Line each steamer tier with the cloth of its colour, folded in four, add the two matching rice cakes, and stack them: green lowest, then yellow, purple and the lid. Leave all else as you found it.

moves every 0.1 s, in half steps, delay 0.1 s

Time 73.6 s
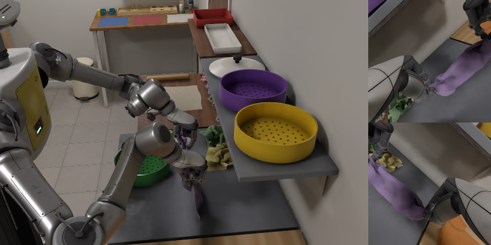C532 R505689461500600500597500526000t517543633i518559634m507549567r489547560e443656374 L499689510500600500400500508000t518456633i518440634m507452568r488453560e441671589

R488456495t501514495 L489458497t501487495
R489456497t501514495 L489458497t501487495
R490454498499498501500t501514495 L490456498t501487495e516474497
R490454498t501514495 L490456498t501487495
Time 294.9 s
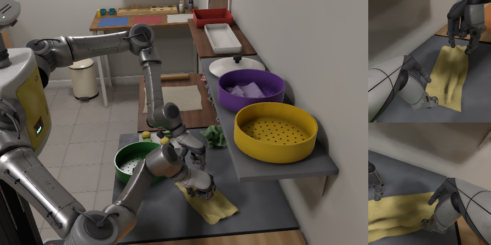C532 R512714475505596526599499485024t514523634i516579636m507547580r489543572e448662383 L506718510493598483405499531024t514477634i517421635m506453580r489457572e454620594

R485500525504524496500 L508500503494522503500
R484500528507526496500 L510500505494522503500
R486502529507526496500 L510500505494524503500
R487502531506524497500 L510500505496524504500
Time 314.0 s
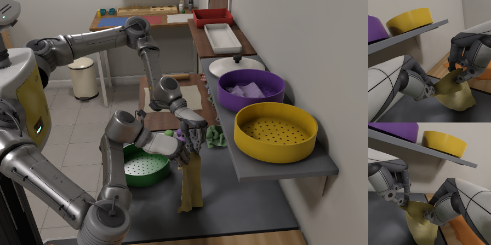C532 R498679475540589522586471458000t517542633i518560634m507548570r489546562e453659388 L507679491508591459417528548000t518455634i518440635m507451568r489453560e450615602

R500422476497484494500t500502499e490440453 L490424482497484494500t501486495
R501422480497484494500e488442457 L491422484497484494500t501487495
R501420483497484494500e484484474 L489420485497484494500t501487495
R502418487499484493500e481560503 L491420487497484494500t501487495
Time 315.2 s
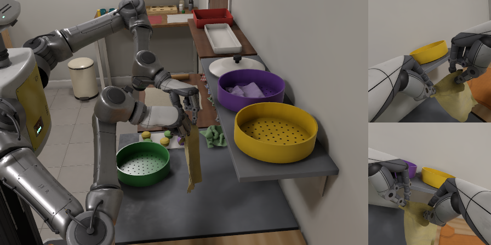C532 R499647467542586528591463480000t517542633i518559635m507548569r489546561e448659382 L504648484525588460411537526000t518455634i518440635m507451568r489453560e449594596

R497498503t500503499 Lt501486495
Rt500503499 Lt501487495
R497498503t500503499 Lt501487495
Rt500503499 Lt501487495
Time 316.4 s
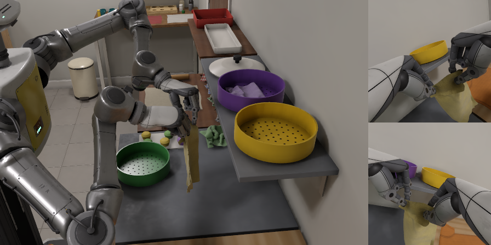C532 R499648467542586528591463480000t517542633i518559635m507548570r489546562e449659382 L504648484525588460411537526000t518455634i518440635m507451568r489453560e449594596

Rt500503499 Lt501487495
Rt500503499 Lt501487495
Rt500503499 Lt501486495
R497498503t500503499 L497498503t501486495
R498498504t500503499 Lt501486495 B500499500
R497498506t500503499 L497498506t501487495 B500498500
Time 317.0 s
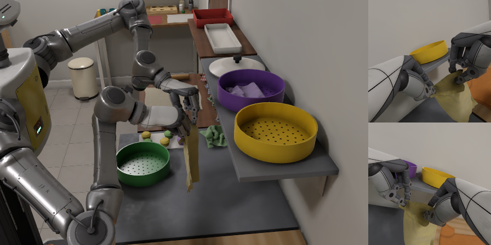C532 R499648467542586528591463480000t517542633i518559635m507548570r489546562e449659382 L504648484525588460411537526000t518455634i518440635m507451568r489453560e449594596

R497498508t500503499 L497498508t501487495 B500497500
R495498510t500503499 L497498511t501487495 B500495500
R496498514t500503499 L495498512t501486495 B500494500
R496498514t500503499 L496498514t501486495 B500493500
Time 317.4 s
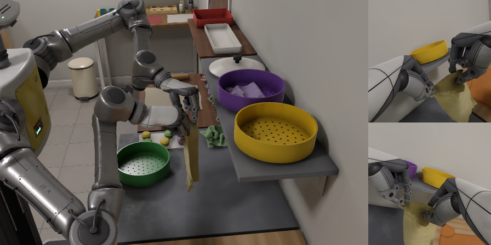C532 R499648467542586528591463480000t517542633i518559635m507548570r489546562e450660383 L504648485525588460411537526000t518455634i518440635m507451568r489453560e449595596

R496498517t500503499 L496498517t501486495 B500492500
R495498521t500503499 L495498521t501487495 B500490500
R495498521t500503499 L495498521t501487495 B500489500
R496498522t500503499 L496498522t501486495 B500489500
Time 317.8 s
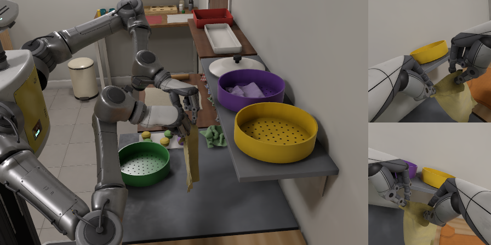C532 R499648467542586528591463480000t517542633i518559635m507548570r489546562e452660383 L504648485525588460411537526000t518455634i518440635m507451568r489453560e447595596

R496498525t500503499 L495500524t501486495 B500488500
R494498529t500503499 L493500528t501486495 B500487500
R494500529t500503499 L494498529t501487495 B500485500
R494498529t500503499 L494498529t501487495 B500485500
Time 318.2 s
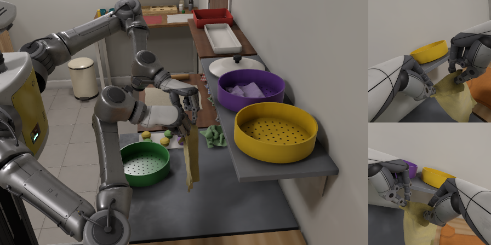C532 R499648468542586528591463480000t517542633i518559635m507548570r489546562e456660384 L504648485525588460411537526000t518455634i518440635m507451568r489453560e445596596

R494498529t500503499 L496498531t501486495e480494526 B500484500
R493498531t500503499 L494498532t501486495 B500484500
R493498534t500503499 L494498532t501486495 B500483500
R494498535500498500500t500503499e516496529 L494498532t501487495 B500483500
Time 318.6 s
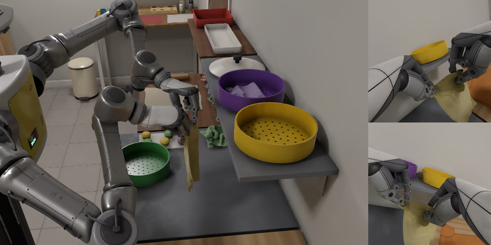C532 R499647467542586528590462480000t517542633i518559635m507548570r489546562e460661384 L504648485525588460411537526000t518455634i518440635m507451568r489453560e442595594

R495498534t500503499e514494528 L495498534t501487495 B500483500
R494498532t500503499e512496535 L494498535t501486495 B500483500
R494498535t500503499e512500535 L494500535t501486495 B500482500
R492498536t500503499e512498535 L494500535t501486495 B500482500
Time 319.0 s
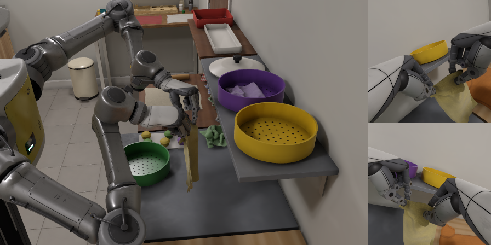C532 R499648468542587528591463481000t517542633i518559635m507548570r489546562e464660384 L504648485526588460411538526000t518455634i518440635m507451568r489453560e438595593

R493498534t500503499 L494498532t501487495 B500483500
R494498532t500503499 L494498532t501487495 B500483500
R494498532t500503499 L494498535t501487495 B500483500
R494498532t500503499 L494498532t501486495 B500483500
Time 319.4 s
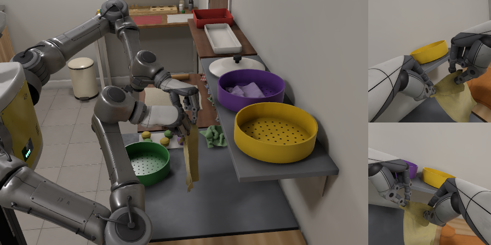C532 R499647468542586528591462481000t517542633i518559635m507548570r489546562e467659384 L504648485525588460411537526000t518455634i518440635m507451568r489453560e433595591

R494498529t500503499 L494498529t501486495 B500484500
R494498529t500503499 L494498529t501486495 B500484500
R494498529t500503499e509488525 L494498529t501487495 B500485500
R494498527t500503499e510478518 L494498527t501487495 B500486500
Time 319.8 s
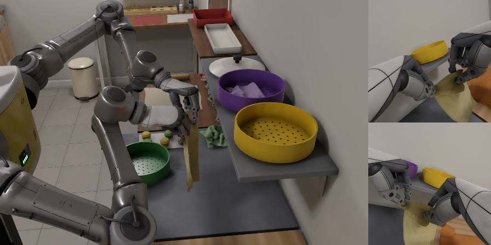C532 R499648468542586528591463481000t517542633i518559635m507548570r489546562e470659385 L504648485525588460411538526000t518455634i518440635m507451568r489453560e428596589

R495498524t500503499e511476512 L495498524t501486495 B500487500
R495498524t500503499e509478513 L496498522t501486495 B500487500
R495498521t500503499e508482515 L495498521t501486495 B500488500
R495498518t500503499e506484513 L495498518t501487495 B500489500
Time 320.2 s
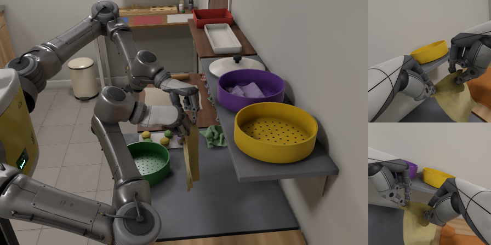C532 R499648468542586528591462481000t517542633i518559635m507548570r489546562e473655383 L504648485525588460411537526000t518455634i518440635m507451568r489453560e424596586

R496498517t500503499e507486510 L495498515t501487495 B500491500
R496496514t500503499e505488509 L496498514t501486495 B500492500
R495498512t500503499e504492507 L496498514t501486495 B500493500
R497498511t500503499e503492506 L497498511t501486495 B500494500
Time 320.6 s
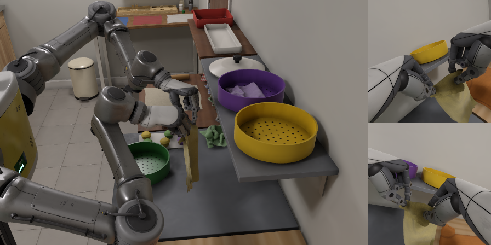C532 R499648468542586528591462481000t517542633i518559635m507548570r489546562e475651381 L504648485525588460411537526000t518455634i518440635m507451568r489453560e421595584

R498498507t500503499e501494504 L497498506t501487495 B500495500
R497498503t500503499e500498503 L498498504t501487495 B500496500
R496498501t500503499e500500503 Lt501487495
R497498500t500503499 L497498500t501486495
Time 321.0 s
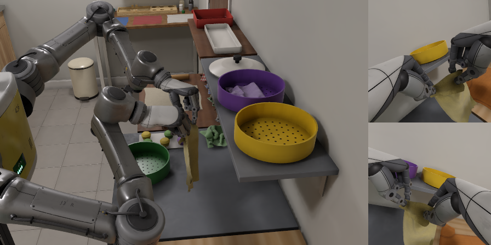C532 R499648467542586528591462481000t517542633i518559635m507548570r489546562e475650381 L504648485525588460411537526000t518455634i518440635m507451568r489453560e420595583

Rt500503499 Lt501486495
Rt500503499 Lt501486495
Rt500503499 Lt501487495
Rt500503499 Lt501487495
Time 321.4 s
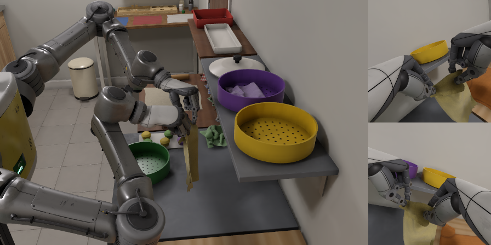C532 R499648468542586528591462481000t517542633i518559635m507548570r489546562e475650381 L504648485525588460411537526000t518455634i518440635m507451568r489453560e420595583

Rt500503499 Lt501486495
Rt500503499 Lt501486495
Rt500503499 Lt501486495
Rt500503499 Lt501487495
Rt500503499 Lt501487495
